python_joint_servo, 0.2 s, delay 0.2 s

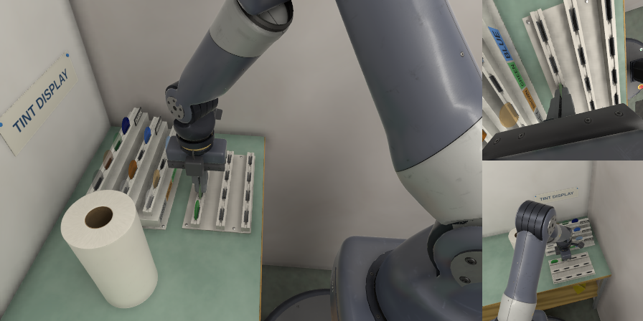R joints 36 52 92 0 37 -126, 414 -261 34, -1 1 -100, -100 1 1, 2. Torso joints 486. Base. Camera 317 182 563, 2 -71 -71, -100 -6 3
arm.servo_j([0.636, 0.906, 1.607, 0.001, 0.639, -2.193])
arm.gripper.move(0.002)
torso.move(0.486)
base.move(0.000, 0.000, 0.000)

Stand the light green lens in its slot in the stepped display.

arm.servo_j([0.635, 0.825, 1.578, 0.001, 0.748, -2.192])
arm.gripper.move(0.000)
